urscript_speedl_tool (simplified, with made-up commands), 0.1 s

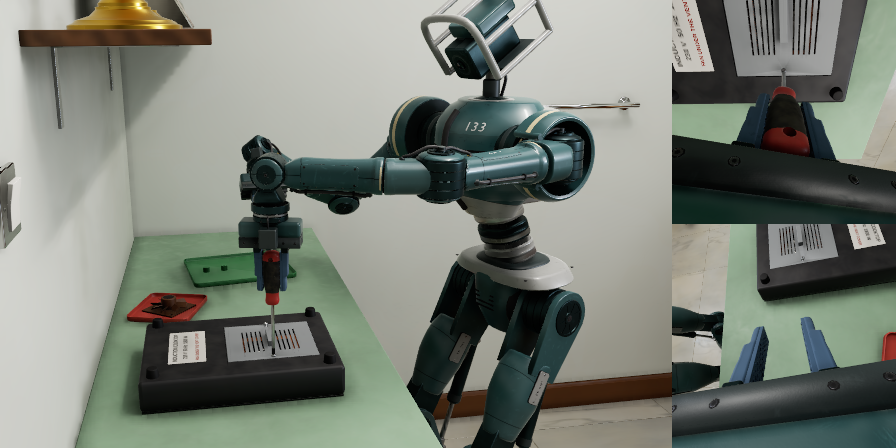R -158 428 1736, 19 65 -74, -97 -1 -26, 36. L -120 453 1331, 0 100 -1, 100 0 -6, 31. Base. Camera 659, 0 25 97, 100 1 0

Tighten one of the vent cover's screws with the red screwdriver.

right: speedl(in_tool([0.000, 0.000, 0.000, 0.00, 0.00, 0.00]), a=5)
right: rq_move(171)
left: speedl(in_tool([-0.003, 0.004, 0.000, 0.01, -0.04, 0.92]), a=5)
left: rq_move(254)
set_base([0.000, 0.000, 0.00])
